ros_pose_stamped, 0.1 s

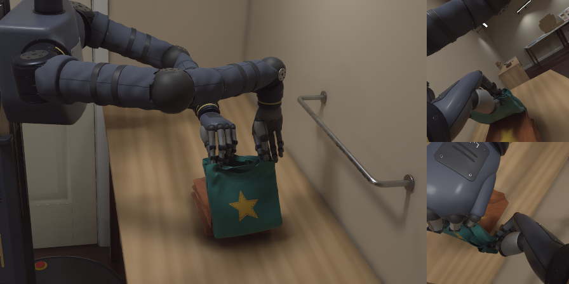R 610 -206 183, 12 -65 -75, -4 75 -66, 1, tips 15 34 125, 21 50 125, 2 51 126, -12 47 122, -28 49 109. L 483 -230 186, 12 -60 -79, -24 76 -61, 1, tips 14 -36 124, 22 -52 126, 5 -52 127, -13 -47 122, -28 -49 109. Camera 378 -1441 864, 7 89 -46, 100 -4 7
right_pose: {position: {x: 0.6101, y: -0.2061, z: 0.1833}, orientation: {x: -0.041, y: 0.935, z: -0.350, w: 0.049}}
right_gripper: {position: 0.0008}
right_thumb: {thumb_x: 0.0148, thumb_y: 0.0343, thumb_z: 0.1250}
right_index: {index_x: 0.0210, index_y: 0.0497, index_z: 0.1254}
right_middle: {middle_x: 0.0021, middle_y: 0.0506, middle_z: 0.1259}
right_ring: {ring_x: -0.0125, ring_y: 0.0470, ring_z: 0.1215}
right_little: {little_x: -0.0278, little_y: 0.0493, little_z: 0.1090}
left_pose: {position: {x: 0.4827, y: -0.2305, z: 0.1856}, orientation: {x: -0.133, y: 0.937, z: -0.323, w: 0.019}}
left_gripper: {position: 0.0007}
left_thumb: {thumb_x: 0.0140, thumb_y: -0.0362, thumb_z: 0.1245}
left_index: {index_x: 0.0217, index_y: -0.0518, index_z: 0.1261}
left_middle: {middle_x: 0.0045, middle_y: -0.0520, middle_z: 0.1266}
left_ring: {ring_x: -0.0130, ring_y: -0.0469, ring_z: 0.1219}
left_little: {little_x: -0.0278, little_y: -0.0490, little_z: 0.1093}

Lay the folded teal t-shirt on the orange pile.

right_pose: {position: {x: 0.6062, y: -0.1904, z: 0.1734}, orientation: {x: -0.041, y: 0.929, z: -0.364, w: 0.051}}
right_gripper: {position: 0.0000}
right_thumb: {thumb_x: 0.0217, thumb_y: 0.0817, thumb_z: 0.0971}
right_index: {index_x: 0.0180, index_y: 0.0230, index_z: 0.1106}
right_middle: {middle_x: 0.0049, middle_y: 0.0374, middle_z: 0.1184}
right_ring: {ring_x: -0.0125, ring_y: 0.0469, ring_z: 0.1215}
right_little: {little_x: -0.0277, little_y: 0.0497, little_z: 0.1089}
left_pose: {position: {x: 0.4795, y: -0.2153, z: 0.1756}, orientation: {x: -0.128, y: 0.934, z: -0.332, w: 0.020}}
left_gripper: {position: 0.0000}
left_thumb: {thumb_x: 0.0215, thumb_y: -0.0809, thumb_z: 0.0973}
left_index: {index_x: 0.0177, index_y: -0.0235, index_z: 0.1114}
left_middle: {middle_x: 0.0048, middle_y: -0.0365, middle_z: 0.1182}
left_ring: {ring_x: -0.0129, ring_y: -0.0465, ring_z: 0.1218}
left_little: {little_x: -0.0278, little_y: -0.0494, little_z: 0.1092}
